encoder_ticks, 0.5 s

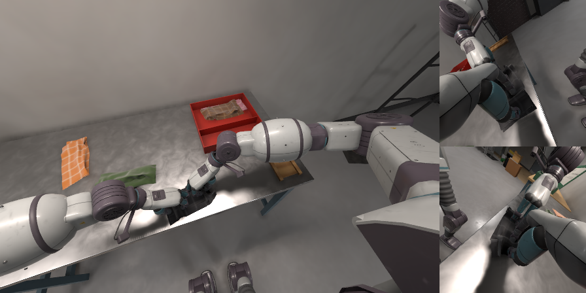R joints 74 47 -89 122 77 -48 -34, 413 -9 20, -1 2 -100, -20 98 3, 10, tips 22 46 150, 30 74 152, 6 79 153. L joints 67 66 -90 135 -124 37 172, 365 113 24, 0 -3 -100, -21 98 -3, 36, tips 21 -29 153, 30 -85 155, 6 -86 155. Torso joints 511. Base. Head -14 54. Camera 164 -18 672, 56 -14 -81, -25 -97 0
2886,2588,1033,3440,2924,1501,1665,10,22,46,150,30,74,152,6,79,153,2809,2801,1029,3579,638,2474,4008,36,21,-29,153,30,-85,155,6,-86,155,511,0,0,2048,1885,2668

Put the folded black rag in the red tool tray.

2880,2586,1036,3436,2932,1513,1656,21,22,42,152,30,77,153,6,80,154,2783,2796,1049,3572,639,2458,3995,21,21,-37,153,30,-78,155,6,-77,155,511,0,0,2048,1886,2668
